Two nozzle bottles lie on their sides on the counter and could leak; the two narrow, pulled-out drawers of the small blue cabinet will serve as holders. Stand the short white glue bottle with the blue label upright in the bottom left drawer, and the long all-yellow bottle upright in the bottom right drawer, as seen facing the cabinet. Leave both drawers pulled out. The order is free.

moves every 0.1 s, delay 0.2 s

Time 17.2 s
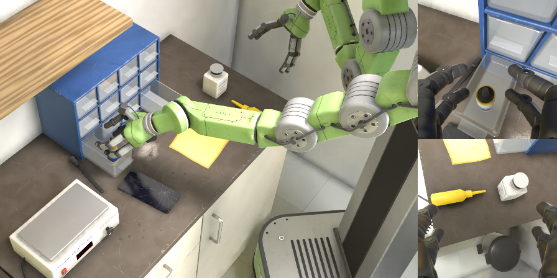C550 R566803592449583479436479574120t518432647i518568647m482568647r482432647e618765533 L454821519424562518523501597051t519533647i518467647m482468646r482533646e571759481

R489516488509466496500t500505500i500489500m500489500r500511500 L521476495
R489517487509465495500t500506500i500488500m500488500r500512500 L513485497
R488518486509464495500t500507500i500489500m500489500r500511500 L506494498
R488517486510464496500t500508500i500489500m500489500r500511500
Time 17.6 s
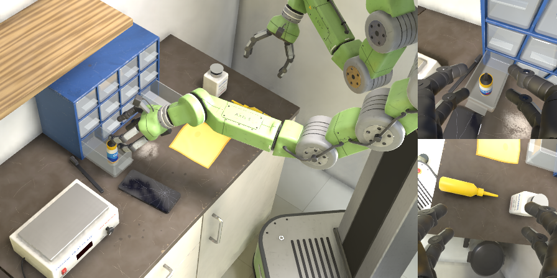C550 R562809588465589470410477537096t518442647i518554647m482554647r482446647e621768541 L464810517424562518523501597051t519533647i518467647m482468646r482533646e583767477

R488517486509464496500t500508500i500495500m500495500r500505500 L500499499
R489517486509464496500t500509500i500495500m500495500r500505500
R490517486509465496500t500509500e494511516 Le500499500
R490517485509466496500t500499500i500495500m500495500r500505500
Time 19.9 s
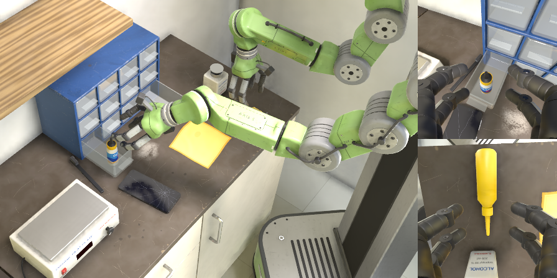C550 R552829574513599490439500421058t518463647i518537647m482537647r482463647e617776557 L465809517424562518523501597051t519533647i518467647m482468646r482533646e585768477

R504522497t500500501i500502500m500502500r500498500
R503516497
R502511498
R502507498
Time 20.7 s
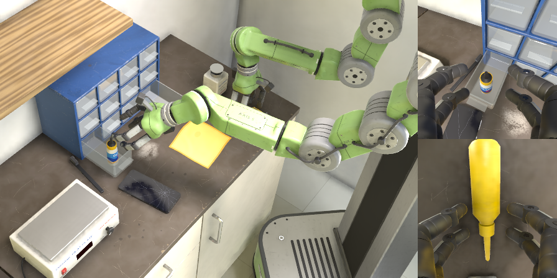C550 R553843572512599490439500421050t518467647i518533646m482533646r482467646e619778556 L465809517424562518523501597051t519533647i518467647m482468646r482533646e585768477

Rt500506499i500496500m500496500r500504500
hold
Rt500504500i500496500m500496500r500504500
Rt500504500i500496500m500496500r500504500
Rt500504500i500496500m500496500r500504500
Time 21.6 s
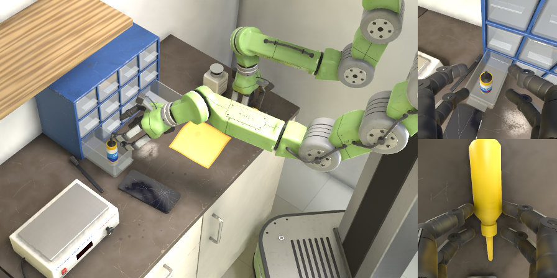C550 R553843572512599490439500421034t518476646i518526646m482525646r482475646e620778556 L465809517424562518523501597051t519533647i518467647m482468646r482533646e585768477

Rm500496500r500504500
Rm500496500r500504500
Rm500496500r500504500
Rm500496500r500504500
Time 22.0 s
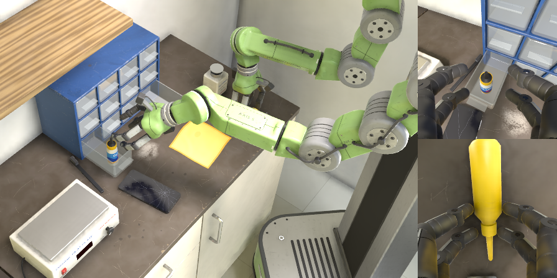C550 R553843572512599490439500421036t518475646i518527646m482521646r482479646e620778556 L465809517424562518523501597051t519533647i518467647m482468646r482533646e585768477

Rm500496500r500504500
Rm500501500r500504500
Rt500504499i500494499m500494498r500506498
Rt500515495i500479493m500479491r500520491
Rt500524490i500466485m500466482r500531482
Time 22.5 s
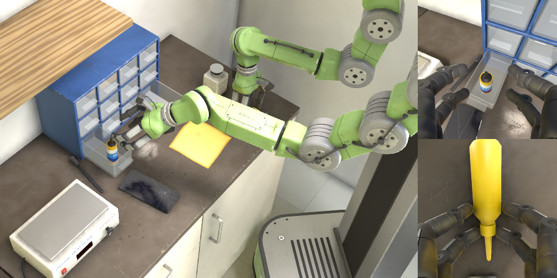C550 R553843572512599490439500421036t518475646i518527646m482518647r482483647e620778556 L465809517424562518523501597051t519533647i518467647m482468646r482533646e585768477

Rt500526489i500464483m500464479r500535479
Rt500525489m500465480r500534480
Ri500466484
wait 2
R501492500 L505496491500497500500
R501483500 L509492482500493500500
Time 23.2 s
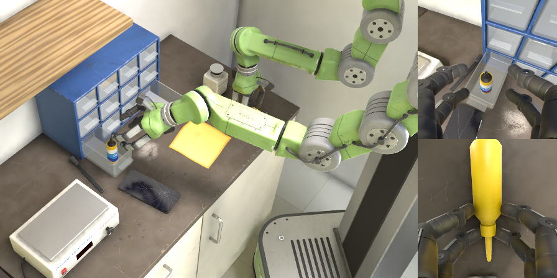C550 R553843572512599490439500421030t519478645i518523645m482516645r482486645e620778556 L465809517424562518523501597051t519533647i518467647m482468646r482533646e585768477

R499471499502501502500 L513488471500490500500
R495462498504501503500 L516485464500488500500
R487457497509502507500 L518482459500486500500
R478456496514504511500 L518482457500484500500e517509491
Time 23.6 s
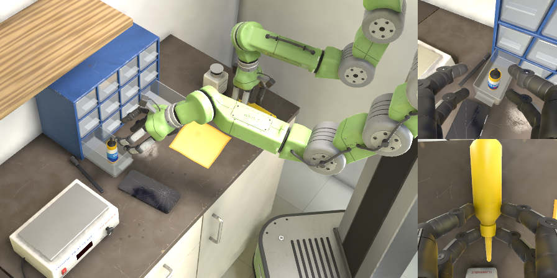C550 R553836572511599491438500421030t519478645i518523645m482516645r482486645e620777556 L468806510423563511515501599051t519533647i518467647m482468646r482533646e589770475

R470461495518505515500e499499504 L518482456500484500500e515509491
R465467495521506517500e495503508 L518482456500484500500e508504495
R462472494523506519500 L517482459499484500500
R462477494523506520500 L516484462499486500500
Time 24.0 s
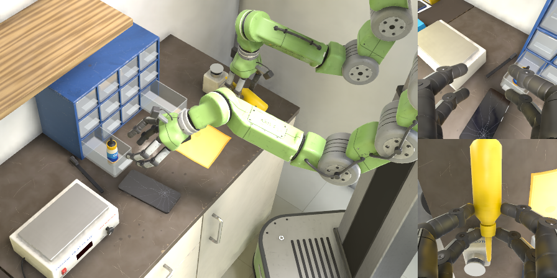C550 R544819571496599510434504425030t519478645i518523645m482516645r482486645e621776558 L476799492422563496494500600051t519533647i518467647m482468646r482533646e596774471

R462481494523506520500 L513487470499489500500
R462485494524506520500 L510490478500492500500
R461488494524506520500 L505494488500495500500
R461492495524506520500 L502498495
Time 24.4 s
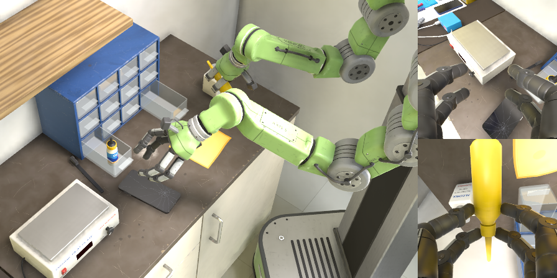C550 R527809570472586542426508434030t519478645i518523645m482516645r482486645e616778560 L482793477424563481476500597051t519533647i518467647m482468646r482533646e601775468

R461495495524505520500
R462497495523505519500
R464498496522505518500
R466499497521505517500
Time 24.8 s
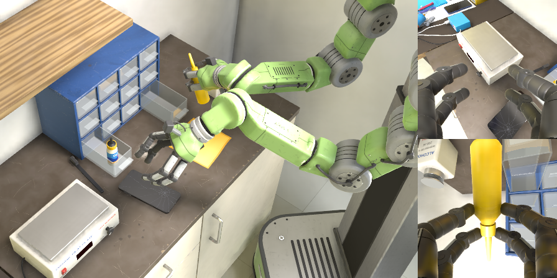C550 R510804568457556570418507444030t519478645i518523645m482516645r482486645e606779557 L483791473425563477471500596051t519533647i518467647m482468646r482533646e601775467

R473500497517503514500
R481501498512502510500
R491502500506501505500
hold
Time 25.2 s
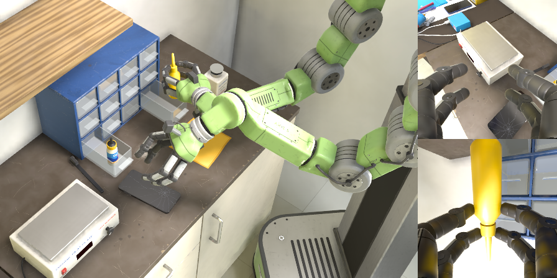C550 R495802567453522585413501451030t519478645i518523645m482516645r482486645e593778549 L483791473425563477471500596051t519533647i518467647m482468646r482533646e601775468

hold
hold
R501499501
hold
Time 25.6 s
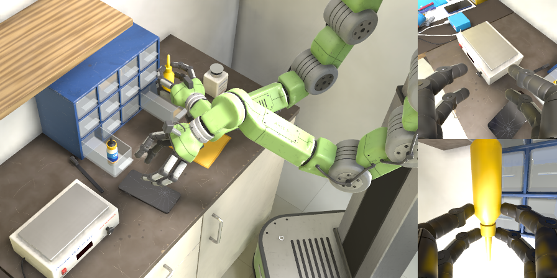C550 R493803567453515587412500452030t519478645i518523645m482516645r482486645e589777547 L483791474425563477471500596051t519533647i518467647m482468646r482533646e601775467

R501504500
R501512500
R502519500
R502524500
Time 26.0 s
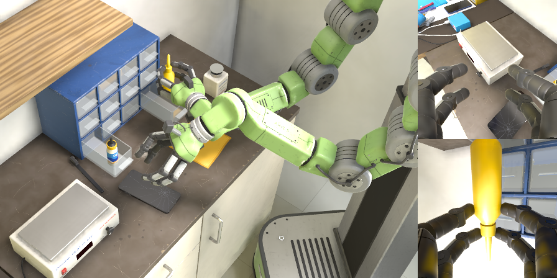C550 R493803567453516587412500452030t519478645i518523645m482516645r482486645e589777548 L483791474425563477471500596051t519533647i518467647m482468646r482533646e601775468

R501526500
R501526500499500499500
R502523500
R502518500
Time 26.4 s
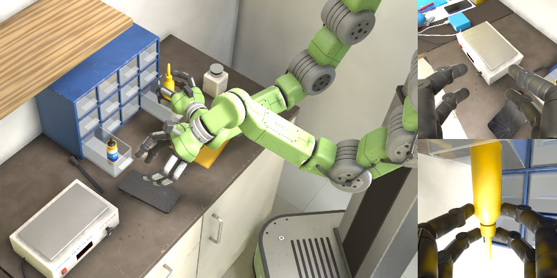C550 R493813567453515587412500452030t519478645i518523645m482516645r482486645e587776546 L483791474425563477471500596051t519533647i518467647m482468646r482533646e601775468

R501513500
R501508500
R501504500t500513495i500481493m500481492r500518492
Rt500501500i500499500m500499500r500501500
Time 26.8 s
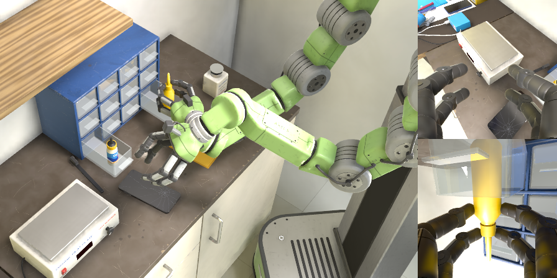C550 R493821567453516587412500452030t519478645i518523645m482516645r482486645e583775544 L483791474425563477471500596051t519533647i518467647m482468646r482533646e601775467

Rt500499500i500501500m500501500r500499500
Rt500499500i500501500m500501500r500499500
Rt500498500i500501500m500501500r500499500
Rt500498500i500502500m500502500r500498500
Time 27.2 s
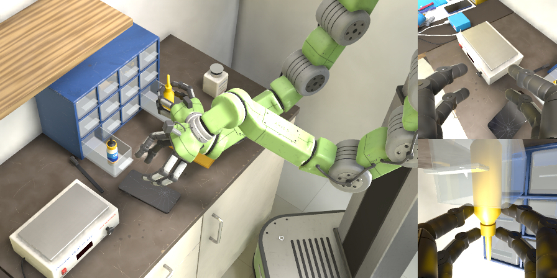C550 R493823567453516587412500452032t519477646i518525646m482517646r482484646e583775544 L483791474425563477471500596051t519533647i518467647m482468646r482533646e601775467

Rt500491500i500509500m500514500r500486500
Rt500488500i500512500m500517500r500482500
Rt500492500i500508500
Ri500503500m500507500r500492500
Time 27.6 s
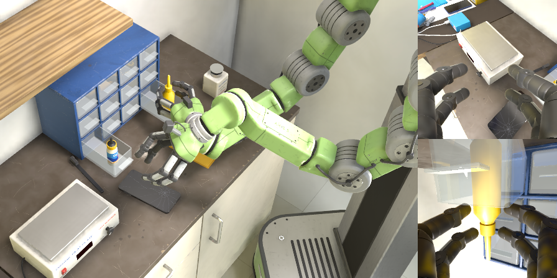C550 R493822567453516587412500452045t519470646i518531646m482526646r482476646e583775544 L483791474425563477471500596051t519533647i518467647m482468646r482533646e601775467

Rt500500501i500500501
hold
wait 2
R505496493
R510492484
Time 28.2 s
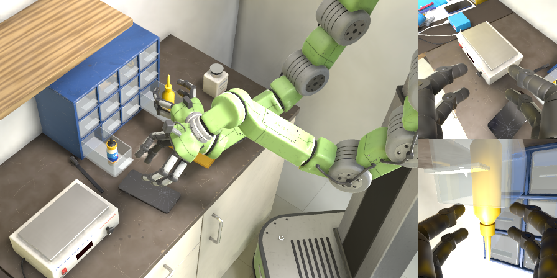C550 R493823567453517587412500452056t519464647i518536647m482536646r482465646e583775544 L483791474425563477471500596051t519533647i518467647m482468646r482533646e601775467

R514487474
R517483469t500497500i500502500m500503501r500497501
R518475468t500492500i500508500m500508501r500491501
R516468470t500491500i500509500m500509500r500490500
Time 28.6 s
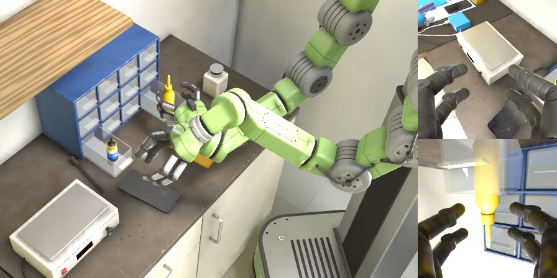C550 R495821562453517586412500452056t519465647i518536647m482536646r482465646e585776543 L483791474425563477471500596051t519533647i518467647m482468646r482533646e601775467

R514464475
R511465480
R508471486r500499500
R506478491t500499500
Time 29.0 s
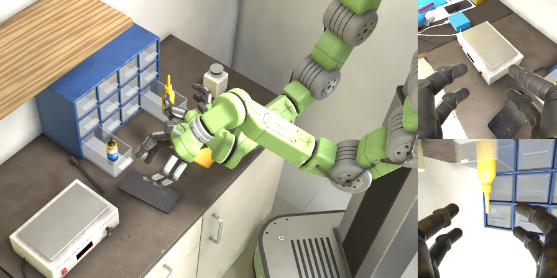C550 R502810550452517586413500451071t519457647i518543647m482543647r482456647e590776542 L483791473425563477471500596051t519533647i518467647m482468646r482533646e601775468

R504488495
hold
R501499500
hold
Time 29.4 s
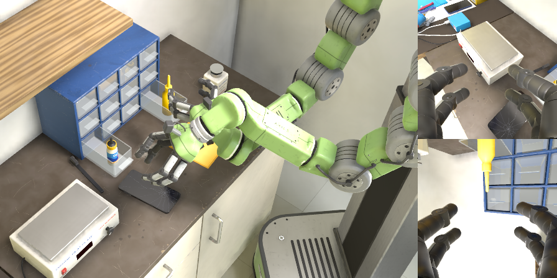C550 R505799544452517586412500452074t519455647i518545647m482545647r482454647e592776541 L483791473425563477471500596051t519533647i518467647m482468646r482533646e601775468

hold
hold
hold
R500499501
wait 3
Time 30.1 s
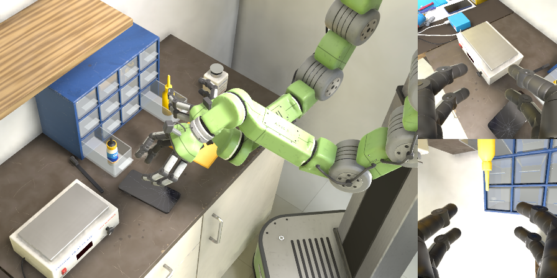C550 R505799544453516587412500452074t519455647i518545647m482545647r482454647e591776541 L483791473425563477471500596051t519533647i518467647m482468646r482533646e601775468

hold
hold
hold
hold
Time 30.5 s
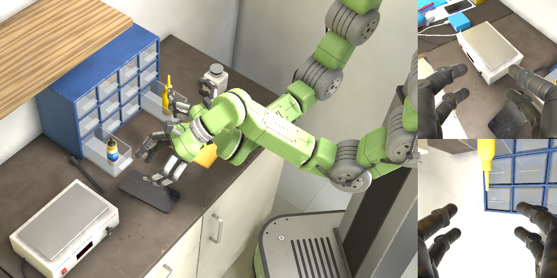C550 R505799544453516587412500452074t519455647i518545647m482545647r482454647e591776541 L483791473425563477471500596051t519533647i518467647m482468646r482533646e601775468

hold
hold
hold
hold
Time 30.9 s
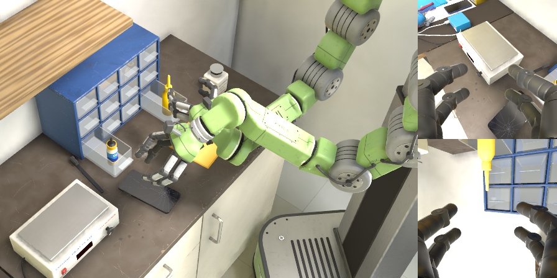C550 R505799544453516587412500452074t519455647i518545647m482545647r482454647e591776541 L483791473425563477471500596051t519533647i518467647m482468646r482533646e601775468

done
